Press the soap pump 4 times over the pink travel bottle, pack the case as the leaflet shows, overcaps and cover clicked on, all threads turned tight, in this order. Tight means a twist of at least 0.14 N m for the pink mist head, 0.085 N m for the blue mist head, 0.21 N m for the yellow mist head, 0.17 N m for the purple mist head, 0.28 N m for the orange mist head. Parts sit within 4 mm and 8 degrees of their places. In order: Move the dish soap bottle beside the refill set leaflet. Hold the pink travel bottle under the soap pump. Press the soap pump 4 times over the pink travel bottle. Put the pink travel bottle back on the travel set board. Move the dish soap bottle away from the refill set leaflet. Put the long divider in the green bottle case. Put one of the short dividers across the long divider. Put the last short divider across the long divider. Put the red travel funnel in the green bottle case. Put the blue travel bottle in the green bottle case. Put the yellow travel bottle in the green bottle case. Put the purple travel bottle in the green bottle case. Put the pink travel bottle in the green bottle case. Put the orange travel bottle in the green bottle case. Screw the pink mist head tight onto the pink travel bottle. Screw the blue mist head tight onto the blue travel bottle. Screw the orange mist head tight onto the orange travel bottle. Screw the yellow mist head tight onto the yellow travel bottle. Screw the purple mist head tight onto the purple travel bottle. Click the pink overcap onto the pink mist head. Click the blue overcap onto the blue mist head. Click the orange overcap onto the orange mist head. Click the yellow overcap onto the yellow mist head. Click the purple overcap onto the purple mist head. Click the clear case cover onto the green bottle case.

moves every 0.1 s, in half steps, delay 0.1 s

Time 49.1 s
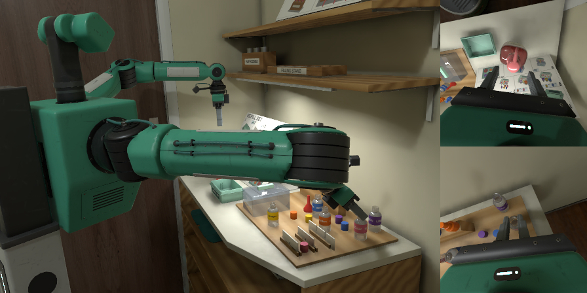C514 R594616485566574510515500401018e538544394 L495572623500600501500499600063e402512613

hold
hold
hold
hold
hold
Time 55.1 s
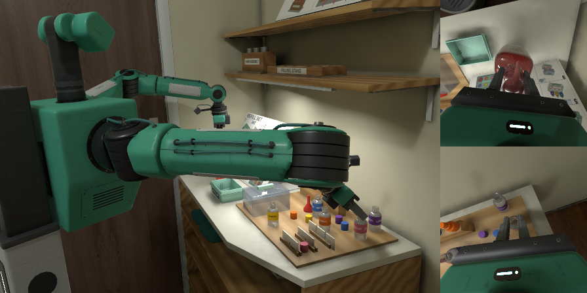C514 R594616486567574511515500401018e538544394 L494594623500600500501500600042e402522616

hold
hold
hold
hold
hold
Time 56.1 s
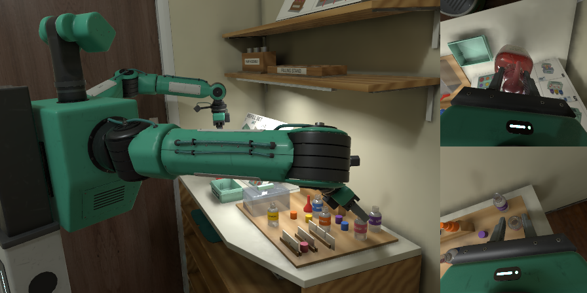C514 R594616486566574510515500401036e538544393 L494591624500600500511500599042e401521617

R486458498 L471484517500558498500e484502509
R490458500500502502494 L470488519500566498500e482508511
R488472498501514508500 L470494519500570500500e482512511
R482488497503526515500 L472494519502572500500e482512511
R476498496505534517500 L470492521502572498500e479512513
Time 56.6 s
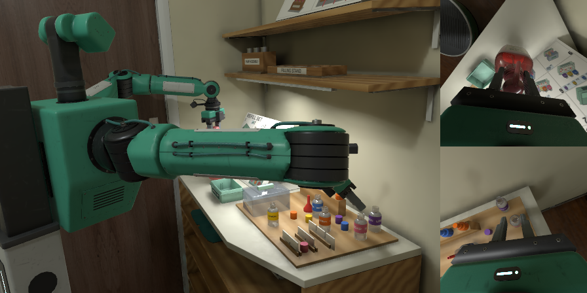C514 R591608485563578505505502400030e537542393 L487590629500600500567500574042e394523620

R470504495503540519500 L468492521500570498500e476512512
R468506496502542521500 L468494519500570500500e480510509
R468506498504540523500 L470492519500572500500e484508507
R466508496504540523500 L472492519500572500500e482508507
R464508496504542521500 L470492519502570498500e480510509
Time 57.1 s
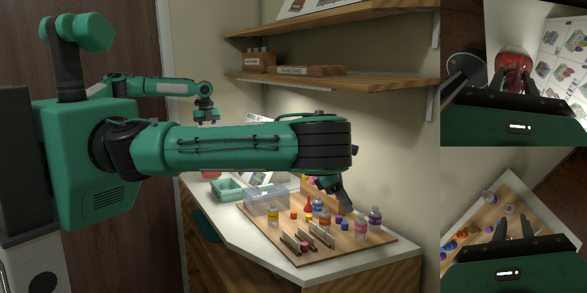C514 R583610484544589487467503406030e541540401 L479590635500600499599500514042e386525623

R466506498507540519500 L470492519502568498500e480512509
R465506500509540520500 L472492517500566500500e487510506
R467506500511540516500 L477494512500554500500e491508504
R471506501516540515500 L484496507500538500500e493508503
R473504501518540513500 L489500504500522500500e500508502
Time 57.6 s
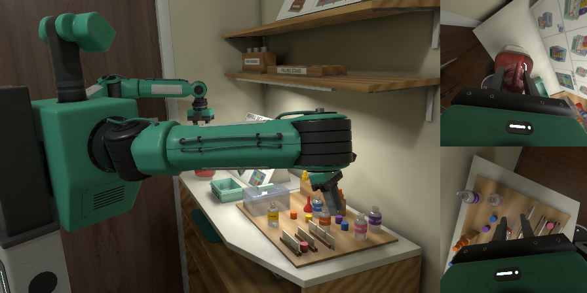C514 R575613485521596484433502426030e542540403 L473590639500600500592500461042e381527625

R473504501518540513500 L494506501e504508501
R471506503518540513500 L496512499500502500500e504512501
R473506503516540513500 L498512500e508508499
R475504504514536513500 L498504498e508506499
R477502502514530511500 L498502498500500498522e506500499
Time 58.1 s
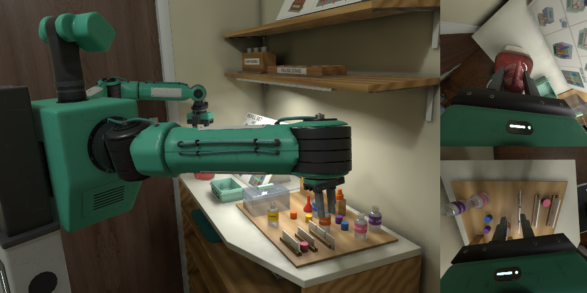C514 R568615486504600495410501457030e541542399 L473594640499600500590500457042e381529625

R482502501511522508500 L496500497500500498500e506498499
R487500502505514505500 L496498497e504506501
R495500503504506503500 Le504506501
R498498502502502500500 L498498502
L498478500
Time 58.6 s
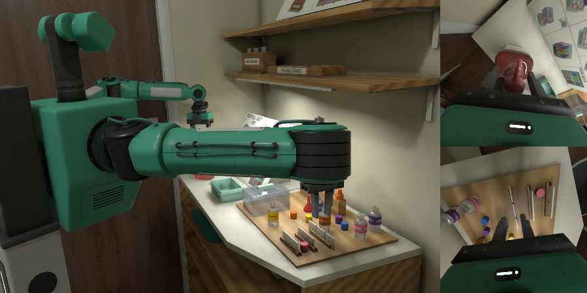C514 R565615486499600500405500468030e540543397 L473594640500600500590500457064e380529625

L496454497
L496436499
L496428499
L498438500e508472491
L498454500
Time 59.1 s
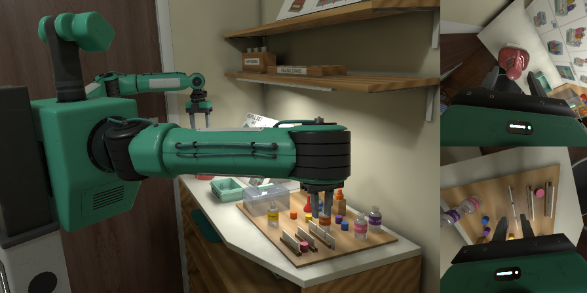C514 R565615486500600500405500468030e540543397 L473579640500600500590500457064e380523624

L496450499
L496436499
L496430499
L496434499e510470488
L498450500
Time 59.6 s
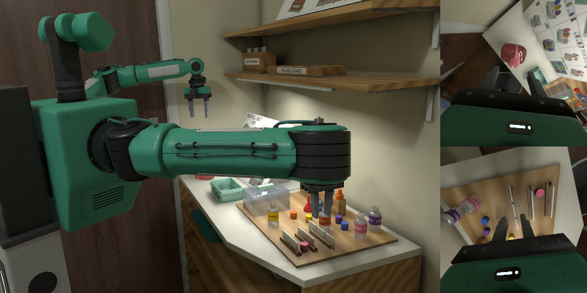C514 R565615486500600500405500468030e540543397 L472562640500600500590500457064e381516622

L498468498
L496484499
hold
hold
hold
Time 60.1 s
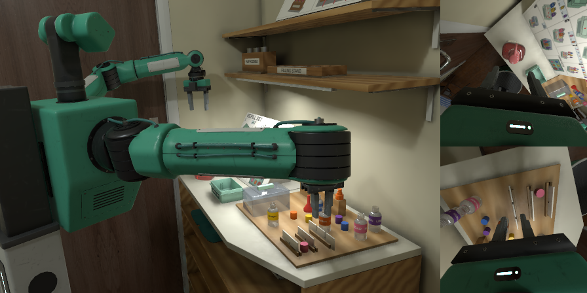C514 R565615486500600500405500468030e540543397 L472558640500600500590500457064e381514621

hold
hold
hold
R496498501 L496500499
hold
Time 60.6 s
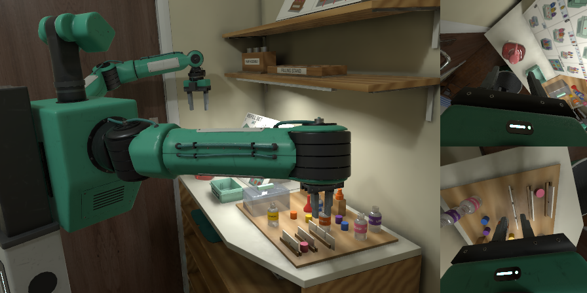C514 R565615486500600500405500468030e540543397 L472558640500600500590500457064e381514621

R496496499
hold
hold
R496516497
R497534495500498500500
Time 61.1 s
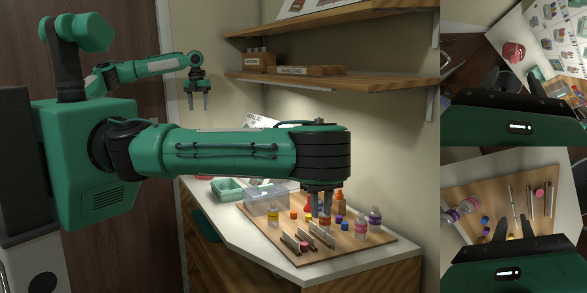C514 R565616486500600500405500468030e540543397 L472558640500600500590500457064e381514621

R497544495
R496542497
R496536499
R496524499500500498500
R496512499
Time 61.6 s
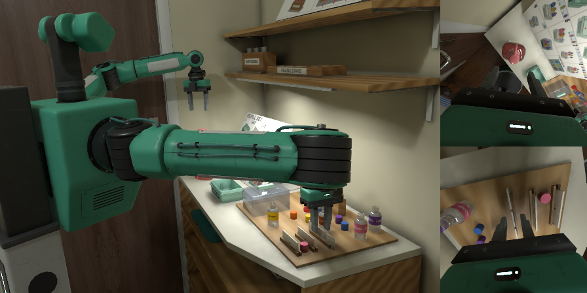C514 R565627485500600500406500467030e540546398 L472558640500600500590500457064e381514621

hold
hold
R498496500500500500470
hold
hold
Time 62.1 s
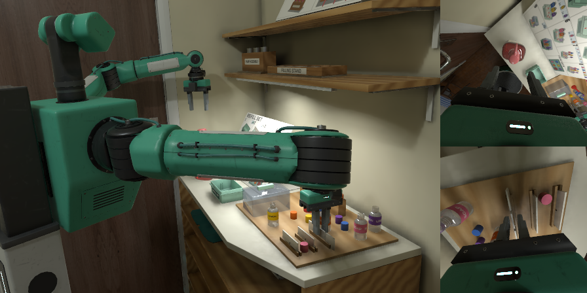C514 R565628485500600500406500467002e540546398 L472558640500600500590500457064e381514621

hold
hold
hold
R498480500
R496458501
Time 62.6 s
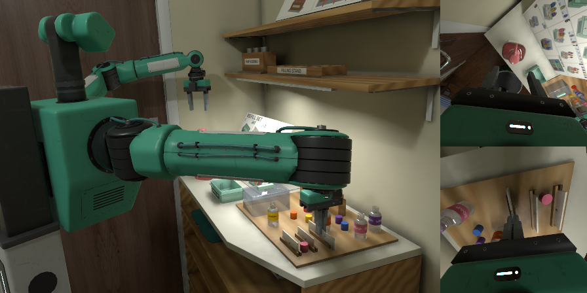C514 R565626485500600500406500467002e540546398 L472558640500600500590500457064e381514621

R487432514
R479420529500498500500
R461430556498494500500e518472546
R444448583498492500500
R436460596500490500500
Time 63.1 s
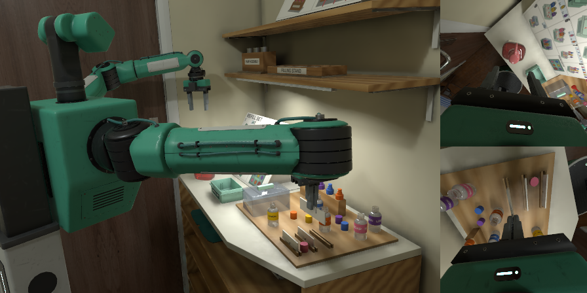C514 R557609497500600500407500464002e543540406 L472558639500600500590500457064e381514621

R432466597500490500500
R432470595500490500500e521474595
R430472597502490500500
R432476597502490500500
R431482599500490500500
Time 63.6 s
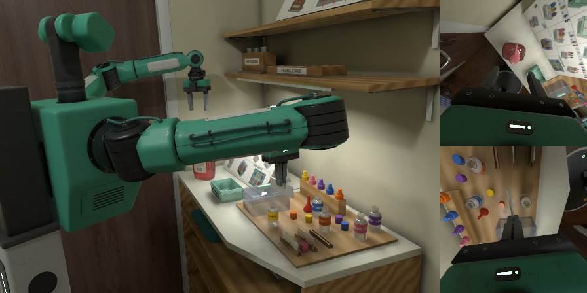C514 R538602524500600500411500455002e548534432 L472558640500600500590500457064e381514621

R431490599500490500500
R431496599500490500500e494492615
R431500599502490500500e485492615
R431504599502490500500e480500612
R432512597502492500500e471506615
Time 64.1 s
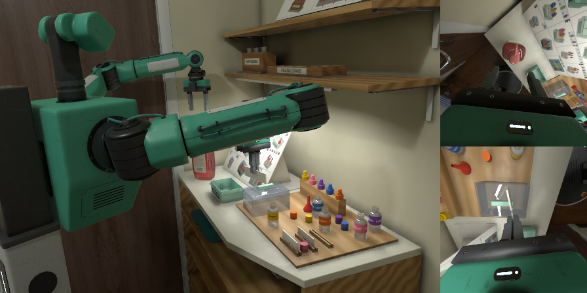C514 R519601552500600499416499446002e545532463 L472558640500600500590500457064e381514621

R432516597502492500500e466512612
R432518595502490498500
R434520594502490498500
R445534578500492500500
R461546556502494500500
